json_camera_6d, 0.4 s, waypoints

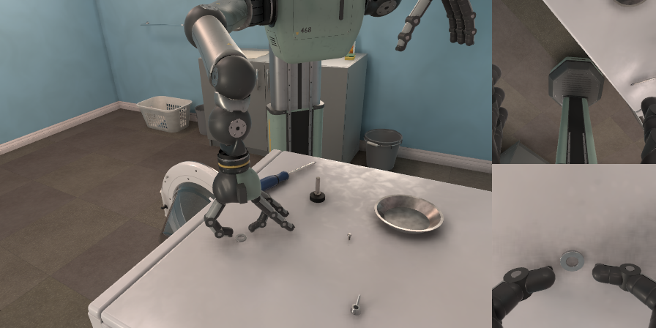R -10 141 725, 8 91 40, 97 -17 19, 31, tips 0 -26 129, 23 102 129, 0 23 131, -23 97 134. L 405 -268 772, 6 89 46, -97 16 -18, 126, tips 0 76 145, 23 -74 147, 0 -74 147, -23 -74 147. Camera 472, -6 -89 -46
{"right": {"position": [-0.010, 0.141, 0.725], "rotation": [-0.243, -0.373, 0.895, 0.967, -0.171, 0.192], "gripper": 0.031, "thumb": [0.000, -0.026, 0.129], "index": [0.023, 0.102, 0.129], "middle": [0.000, 0.023, 0.131], "ring": [-0.023, 0.097, 0.134]}, "left": {"position": [0.405, -0.268, 0.772], "rotation": [0.232, 0.436, -0.870, -0.971, 0.161, -0.178], "gripper": 0.126, "thumb": [0.000, 0.076, 0.145], "index": [0.023, -0.074, 0.147], "middle": [0.000, -0.074, 0.147], "ring": [-0.023, -0.074, 0.147]}}

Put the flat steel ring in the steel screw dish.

{"right": {"position": [-0.008, 0.156, 0.733], "rotation": [-0.243, -0.373, 0.896, 0.967, -0.170, 0.192], "gripper": 0.031, "thumb": [0.000, -0.025, 0.129], "index": [0.023, 0.103, 0.129], "middle": [0.000, 0.023, 0.131], "ring": [-0.023, 0.103, 0.129]}, "left": {"position": [0.405, -0.268, 0.772], "rotation": [0.232, 0.436, -0.870, -0.971, 0.160, -0.178], "gripper": 0.126, "thumb": [0.000, 0.076, 0.145], "index": [0.023, -0.074, 0.147], "middle": [0.000, -0.074, 0.147], "ring": [-0.023, -0.074, 0.147]}}
